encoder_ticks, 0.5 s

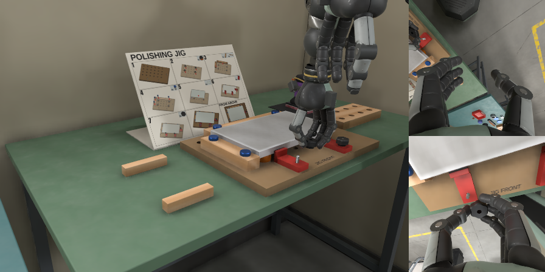R joints 93 -3 -115 99 -65 -1 -28, 396 67 96, 0 -1 -100, -77 -64 0, 25, tips 0 -18 144, 23 13 145, 0 24 147, -23 13 145. L joints 139 67 -128 134 -84 18 72, 381 334 304, 0 0 -100, -19 98 0, 54, tips 0 37 145, 23 -35 146, 0 -35 146, -23 -35 146. Torso joints 869. Base. Camera 475 886 405, 20 -91 -36, -98 -22 0
3107,2011,738,3178,1311,2033,1731,25,0,-18,144,23,13,145,0,24,147,-23,13,145,3634,2811,587,3571,1095,2253,2873,54,0,37,145,23,-35,146,0,-35,146,-23,-35,146,869,0,0,2048

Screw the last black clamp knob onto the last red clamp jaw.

3101,1961,739,3141,1313,2039,1693,10,0,-11,141,23,13,145,0,10,143,-23,13,145,3634,2811,588,3571,1095,2253,2873,54,0,37,145,23,-36,146,0,-34,146,-23,-35,146,869,0,0,2048
